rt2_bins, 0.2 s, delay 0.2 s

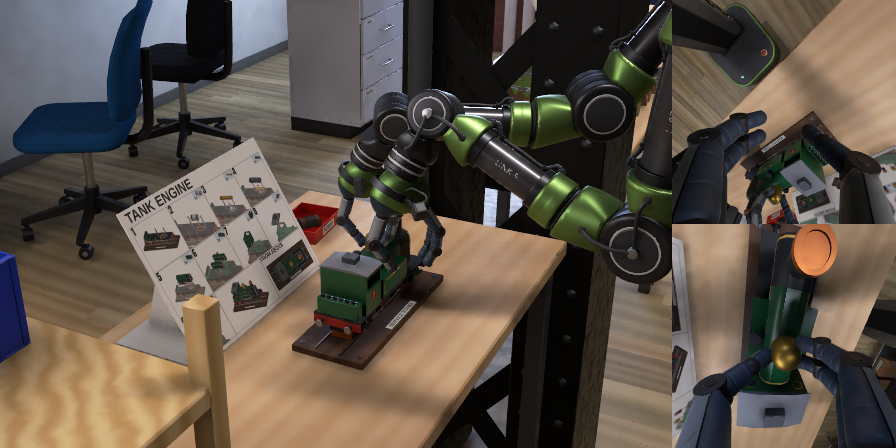R 616 38 1006, -13 -4 -99, -95 -28 14, 22, tips 0 -20 144, 12 20 146, -12 20 146. L 462 217 1083, -10 -10 -99, 72 68 -14, 38, tips 0 28 146, 12 -27 147, -12 -27 147. Base. Camera -82 1416 1756, 44 -79 -42, -88 -48 -2

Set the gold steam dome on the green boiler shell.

0 128 127 128 127 129 47 240 128 128 128 128 128 128 128 128 128 128 128 128 128 128 128 179 128 128 128 128 128 128 128 128 128 128 128 128
